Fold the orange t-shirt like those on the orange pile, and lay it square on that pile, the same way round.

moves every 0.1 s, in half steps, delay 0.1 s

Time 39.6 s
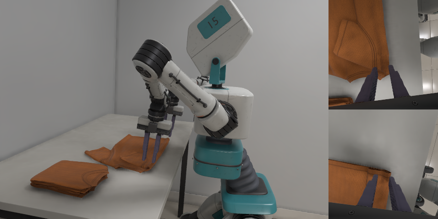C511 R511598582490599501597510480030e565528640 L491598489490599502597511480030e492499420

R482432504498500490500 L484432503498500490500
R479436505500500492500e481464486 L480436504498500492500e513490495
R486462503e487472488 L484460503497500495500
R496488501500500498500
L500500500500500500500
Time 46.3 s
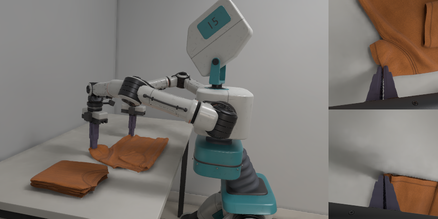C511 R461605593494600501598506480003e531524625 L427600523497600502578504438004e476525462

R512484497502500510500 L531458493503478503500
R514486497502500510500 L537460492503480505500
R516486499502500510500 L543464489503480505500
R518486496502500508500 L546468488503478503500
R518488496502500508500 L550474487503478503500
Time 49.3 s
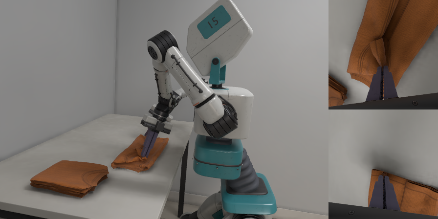C511 R483604589451587510585550482003e562533640 L485602508468594487587534536004e499487462

hold
L496494501498500502500
R498500500 L492490502499500504500
R496500501500500502500 L488488503497500505500
R496500501 L484492503497500507500
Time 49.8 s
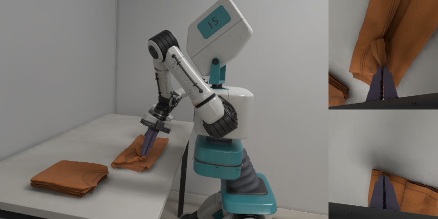C511 R483604589451587510585550482003e562533640 L484601508466593486586536535004e500487462

R496502501 L485498505498498509500
R496502501500500502500 L486502503496498511500
R496500501 L488506503496500511500
L490508502498500509500
R498500500 L494506501499500504500
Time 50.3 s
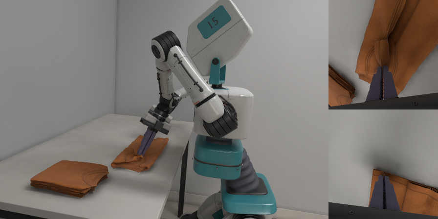C511 R482604589450586510584551482003e562533640 L481601509459590483583544534004e502487467

R498500500
hold
hold
R504498499500500498511 L504500501500500500510
R508496498499500496527 L509498502500500500528
R512492497499500496500 L513494505500500498500
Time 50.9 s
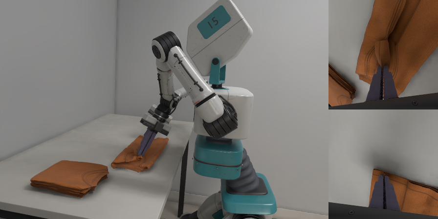C511 R482604589451586510585550482003e561533640 L481601509458589483582545534004e502487469

R516492497499500496500 L513492505501500496500
R514492497499500496500 L516494507501500496500
R512492497499500494500 L518494506501500496500
R512488499498500492500 L518490508503500493500
R512478497497500488500 L518482508506500489500
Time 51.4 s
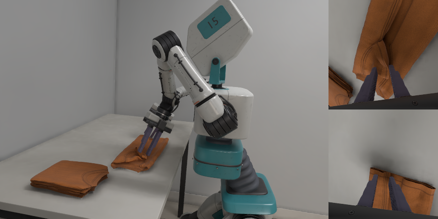C511 R486601588455589509587546482030e563532640 L485599511461591484584542534032e503486468

R510466498497500484500 L516470507507500484500
R506456499496500482500 L513460503506500482500
R502448500496500480500e481462486 L507450503508500480500
R496446501495500479500 L502444500508500480500
R488448503496500474500 L495446497506500480500
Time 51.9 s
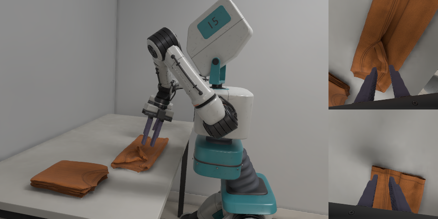C511 R487590588469595506593532481030e561526639 L488589512476597491589526536032e499486456

R484456503494500475500 L491454498506500482500e492506455
R490474502497500484500 L493474497e498502474
R498492500
hold
hold
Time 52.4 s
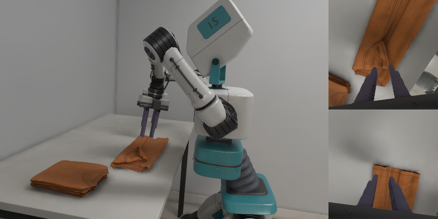C511 R485582588483599503596517480030e554520635 L487581512485599494592516537032e497487445

L477512499498498502500
L458524497497498507500
L454530498498498509500
L458532497498496509500
L464534496498496509500
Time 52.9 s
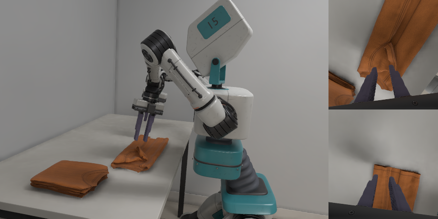C511 R485582588483598503596517480030e554520635 L479586511481598492590520538032e495489447

L471536496498498509500
L479538496
L485540495499498504500
L489540496
L493538497e493510516
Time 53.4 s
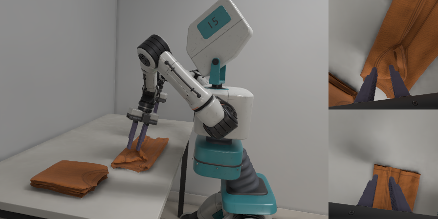C511 R485582588483598503596518480030e554520635 L473597510476597490588526540032e492492452

L500532500e495506515
L507526503
L513516503
L518506506
L523500509
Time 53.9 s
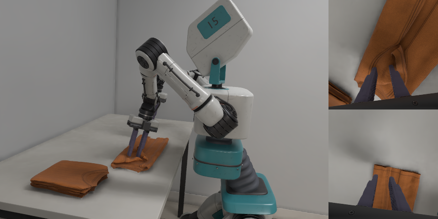C511 R485582588483598503596517480030e554520635 L474604510476597490588526540032e491494456

L527500512
L529500512
L529500512
L527500510
L527500510
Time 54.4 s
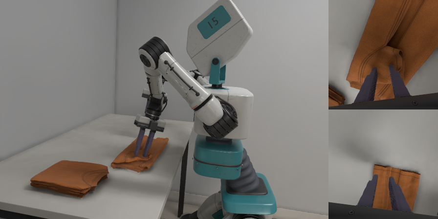C511 R485582588483598503596517480030e554520635 L481604513476596490588526540032e493493460

L526502509
L524502509
L523500509
L521498510
L518486508503496497500
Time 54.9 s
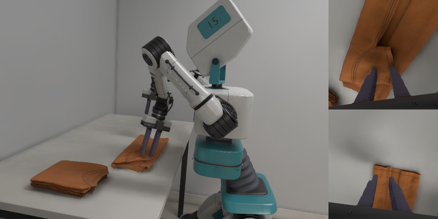C511 R485582588483598503596517480030e554520635 L488604516476597490588526540032e495492464

L518474506505492495500
L516466507505490495500
L513464505503488495500
L511458504503486495500
L509454504505484495500
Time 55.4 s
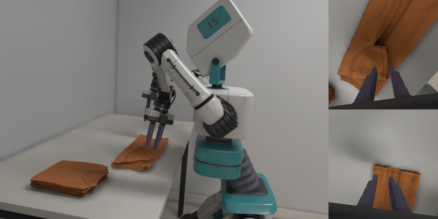C511 R485582588483598503596517480030e554520635 L492596518480598492585521548032e496490461

L509450504505484497500e515482476
L507450503505486497500e518482478
L502468502
L500490500
L500500500
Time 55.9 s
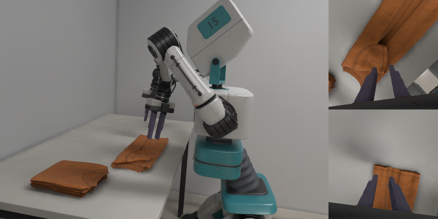C511 R485582588483598503596518480030e554520635 L494585518484598494580517558032e499486455

hold
L500500500500498500500 B500500499
B500500491
B500500476
R500500502 B500500460
B500500446
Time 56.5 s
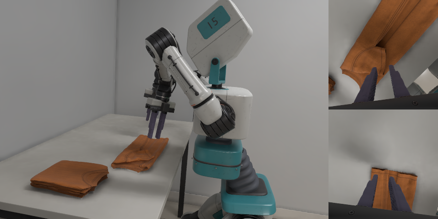C511 R489582592483598504595517475030e558520635 L495585522484598494582517555032e498486457

R502500502 L500500502500502500500 B500500437
B500500433
B500500433
B500500439
B500500449
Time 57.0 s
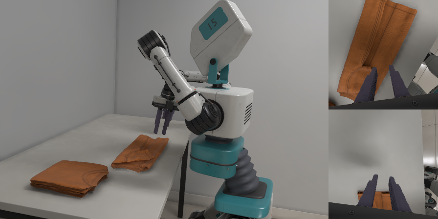C511 R513582610484598508587518453030e589520636 L502585541483598499593517533032e489486477

B500500463
B500500479
R498500498 L500500498
hold
hold
